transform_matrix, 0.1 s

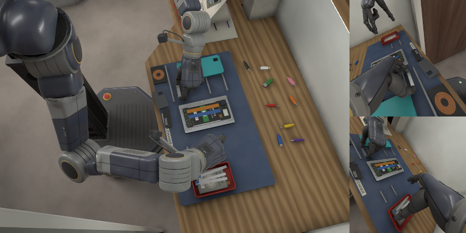R 403 -375 118, 0 0 -100, 77 64 0, 96, tips 15 -12 123, 24 105 124, 6 106 125, -10 41 65, -21 39 60. L 347 -120 25, -31 -5 -95, -16 99 0, 29, tips 16 -17 124, 16 -77 125, 6 -44 64, -10 -42 57, -22 -41 52. Base. Camera 342 -577 920, -2 37 -93, 100 -5 -4
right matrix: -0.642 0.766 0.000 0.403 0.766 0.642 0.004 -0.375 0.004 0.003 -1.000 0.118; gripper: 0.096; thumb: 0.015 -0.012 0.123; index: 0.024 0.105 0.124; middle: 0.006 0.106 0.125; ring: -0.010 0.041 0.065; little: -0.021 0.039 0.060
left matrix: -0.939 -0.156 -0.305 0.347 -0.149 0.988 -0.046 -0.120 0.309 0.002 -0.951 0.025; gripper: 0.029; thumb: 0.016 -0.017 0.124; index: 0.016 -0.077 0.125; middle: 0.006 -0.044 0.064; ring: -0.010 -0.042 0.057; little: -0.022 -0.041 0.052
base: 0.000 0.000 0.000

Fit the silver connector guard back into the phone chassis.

right matrix: -0.642 0.766 0.000 0.403 0.766 0.642 0.004 -0.375 0.003 0.003 -1.000 0.118; thumb: 0.015 -0.011 0.123; index: 0.024 0.105 0.125; middle: 0.006 0.107 0.125; ring: -0.010 0.041 0.066
left matrix: -0.939 -0.155 -0.306 0.347 -0.149 0.988 -0.043 -0.119 0.309 0.005 -0.951 0.029; gripper: 0.014; thumb: 0.017 -0.034 0.121; index: 0.017 -0.060 0.122; middle: 0.006 -0.045 0.062; little: -0.022 -0.042 0.051
